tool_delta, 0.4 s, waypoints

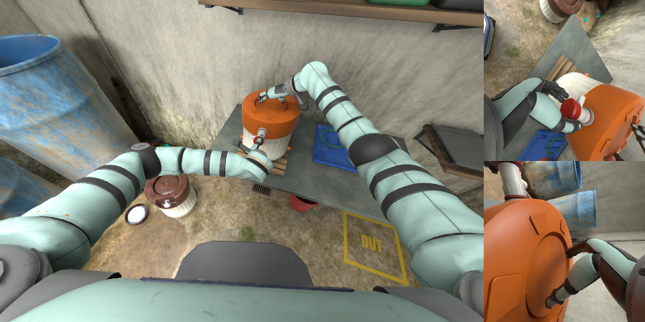R 124 393 600, 1 84 54, -99 -5 11, 81, tips 4 -9 103, 15 89 104, 5 86 106. L 61 452 427, 32 0 95, 23 -97 -7, 48, tips 13 -9 105, 20 -69 105, 6 -70 106. Base. Camera 1495, 0 80 60, 100 0 0

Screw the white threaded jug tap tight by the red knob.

R505499513501502499499t508501501i505497502m500500500 L500499503500499407499t500500500i500500500
